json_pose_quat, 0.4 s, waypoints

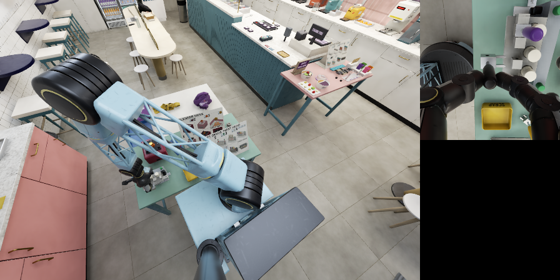R 425 380 242, 0 5 -100, 99 -11 -1, 11, tips 0 -19 174, 30 95 176, 0 16 177, -30 94 176. Base. Camera 0 169 1165, 47 -28 -84, -51 -86 0
{"arm": {"position": [0.425, 0.380, 0.242], "rotation": [0.019, -0.745, -0.666, -0.016], "gripper": 0.011, "thumb": [0.000, -0.019, 0.174], "index": [0.030, 0.095, 0.176], "middle": [0.000, 0.016, 0.177], "ring": [-0.030, 0.094, 0.176]}, "base": [0.000, 0.000, 0.000]}

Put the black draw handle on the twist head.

{"arm": {"position": [0.434, 0.390, 0.213], "rotation": [0.019, -0.744, -0.668, -0.019], "gripper": 0.001, "thumb": [0.000, 0.008, 0.162], "middle": [0.000, -0.026, 0.151]}}
